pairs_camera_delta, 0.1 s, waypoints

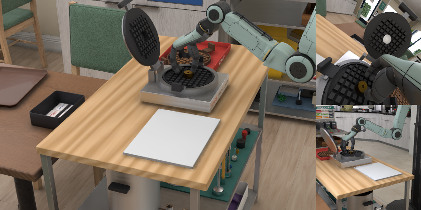R 101 -134 1967, 4 87 49, -89 -19 41, 35, tips 8 29 148, 30 83 150, 8 83 150, -13 48 80. Base. Camera 1785, -3 -88 -48

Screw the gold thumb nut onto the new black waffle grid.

position x=+11 y=+7 z=-14 rotation rx=-0.6 ry=-0.5 rz=+0.2 grip=-1 thumb thumb_x=+13 thumb_y=+0 thumb_z=+1 index index_x=+0 index_y=+1 index_z=+0 middle middle_x=+0 middle_y=+0 middle_z=+0 ring ring_x=+0 ring_y=+0 ring_z=+0 | base forward=+0 left=+0 turn_left=+0.0
